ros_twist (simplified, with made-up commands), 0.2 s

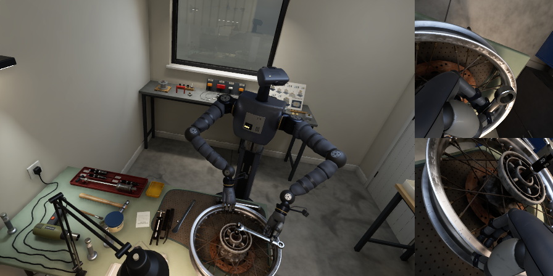R 485 52 99, -10 -6 -99, 81 58 -12, 16, tips 20 35 123, 22 65 126, 5 67 126, -13 63 121, -27 59 109. L 664 317 211, 98 -15 -12, 11 -7 99, 0, tips 17 -40 123, 21 -53 126, 6 -53 125, -13 -53 122, -27 -47 108. Base. Camera 1413 245 1157, -78 -32 -54, -44 89 11

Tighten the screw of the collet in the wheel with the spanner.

right_twist: {linear: {x: 0.000, y: 0.000, z: 0.000}, angular: {x: 0.00, y: 0.00, z: 0.00}}
right_gripper: {position: 0.001}
right_thumb: {thumb_x: 0.003, thumb_y: 0.011, thumb_z: -0.011}
right_index: {index_x: -0.001, index_y: -0.004, index_z: -0.005}
right_middle: {middle_x: 0.000, middle_y: -0.005, middle_z: -0.005}
right_ring: {ring_x: 0.000, ring_y: 0.000, ring_z: 0.000}
right_little: {little_x: 0.000, little_y: 0.000, little_z: 0.000}
left_twist: {linear: {x: 0.011, y: 0.001, z: -0.001}, angular: {x: -0.02, y: 0.00, z: -0.08}}
left_gripper: {position: 0.000}
left_thumb: {thumb_x: 0.000, thumb_y: 0.000, thumb_z: 0.000}
left_index: {index_x: 0.000, index_y: 0.000, index_z: 0.000}
left_middle: {middle_x: 0.000, middle_y: 0.000, middle_z: 0.000}
left_ring: {ring_x: 0.000, ring_y: 0.000, ring_z: 0.000}
left_little: {little_x: 0.000, little_y: 0.000, little_z: 0.000}
cmd_vel: {linear: {x: 0.000, y: 0.000}, angular: {z: 0.00}}
